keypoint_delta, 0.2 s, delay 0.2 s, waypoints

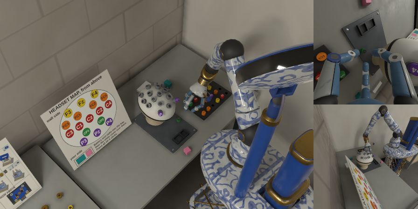R 152 1481 1132, -44 81 -39, -90 -37 23, 36, tips 0 -26 146, 22 13 146, -23 13 147. Base. Camera 2331, -1 79 61, 100 1 0

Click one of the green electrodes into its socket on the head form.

R500539523478477474490477480t500500500i500500500m500500500
